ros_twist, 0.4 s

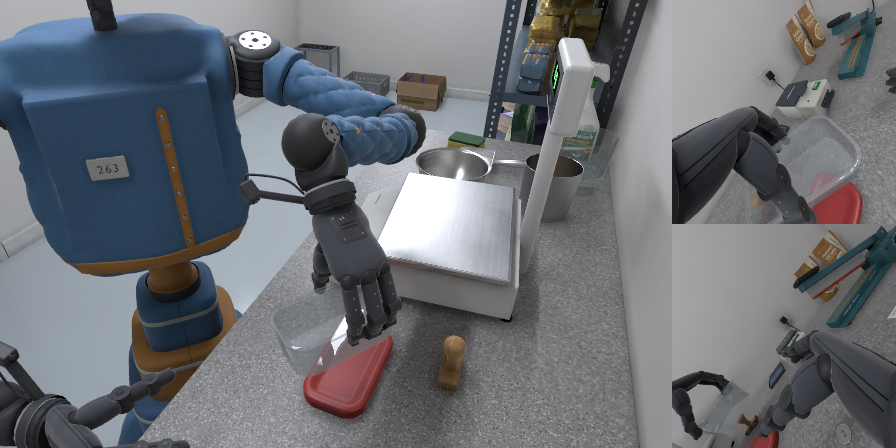R 613 -7 118, -4 100 1, 100 4 -1, 95, tips 17 -9 123, 29 101 125, 6 104 125, -18 103 121. L 596 218 171, 9 1 -100, -99 -12 -9, 82, tips 20 24 116, 26 -76 126, 6 -73 125, -15 -75 122. Camera 983 53 591, -78 30 -55, 37 93 -1

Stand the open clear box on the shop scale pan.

right_twist: {linear: {x: 0.002, y: -0.099, z: -0.001}, angular: {x: 0.00, y: 0.00, z: 0.00}}
right_gripper: {position: 0.095}
right_thumb: {thumb_x: 0.000, thumb_y: 0.000, thumb_z: 0.000}
right_index: {index_x: 0.000, index_y: 0.000, index_z: 0.000}
right_middle: {middle_x: 0.000, middle_y: 0.000, middle_z: 0.000}
right_ring: {ring_x: 0.000, ring_y: 0.000, ring_z: 0.000}
left_twist: {linear: {x: -0.130, y: 0.188, z: 0.047}, angular: {x: 0.00, y: 0.00, z: 0.43}}
left_gripper: {position: 0.068}
left_thumb: {thumb_x: 0.000, thumb_y: 0.000, thumb_z: 0.000}
left_index: {index_x: 0.000, index_y: 0.000, index_z: 0.000}
left_middle: {middle_x: 0.000, middle_y: 0.000, middle_z: 0.000}
left_ring: {ring_x: 0.000, ring_y: 0.000, ring_z: 0.000}
